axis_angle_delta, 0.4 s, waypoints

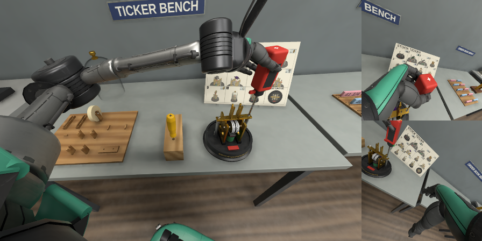R 417 -360 1098, 0 -1 -100, 94 35 0, 96, tips 15 -12 123, 21 106 124, 4 106 125, -13 107 122, -28 104 102. L 544 -29 1124, 41 -77 -50, -89 -46 -1, 36, tips 18 -20 124, 20 -71 125, 4 -70 124, -12 -69 121, -28 -67 109. Base. Head 24 38. Camera 139 35 1282, 62 32 -71, 40 -92 -6

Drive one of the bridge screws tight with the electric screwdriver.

right position: 0.0 0.0 0.0; thumb: 0.0 0.0 0.0; index: 0.0 0.0 0.0; middle: 0.0 0.0 0.0
left position: -0.2 -0.2 -0.8; rotation: 0.07 0.65 -0.76 1.5; gripper: 2.1; thumb: -0.7 -4.0 -1.5; index: 0.0 2.3 -0.7; middle: 0.0 1.0 -0.2; ring: 0.1 0.2 0.0; little: 0.0 0.0 0.0
base: 0.0 0.0 0.0
